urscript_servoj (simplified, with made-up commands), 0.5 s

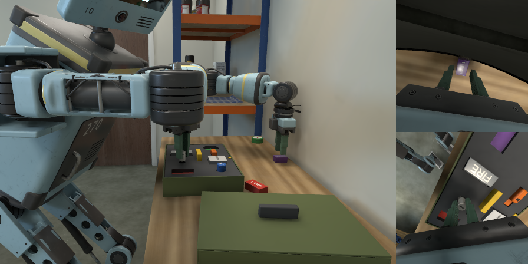R joints 121 13 -89 117 91 -90 -43, 360 7 82, 0 0 -100, 55 83 0, 17. L joints 119 17 -93 45 91 -87 39, 687 210 47, 0 0 -100, 21 -98 0, 38. Torso joints 354. Base. Camera 499 -786 341, -11 97 -23, 99 12 1
right: servoj([2.1151, 0.2300, -1.5607, 2.0406, 1.5842, -1.5764, -0.7442])
right: rq_move(215)
left: servoj([2.0782, 0.3048, -1.6173, 0.7789, 1.5876, -1.5099, 0.6815])
left: rq_move(166)
set_torso([0.354])
set_base([0.000, 0.000, 0.0000])

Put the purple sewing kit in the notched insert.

right: servoj([2.1097, 0.2303, -1.5659, 2.0410, 1.5765, -1.5730, -0.7441])
right: rq_move(219)
left: servoj([2.0579, 0.3036, -1.6170, 0.7763, 1.5762, -1.4907, 0.6928])
set_base([0.000, 0.000, 0.0002])
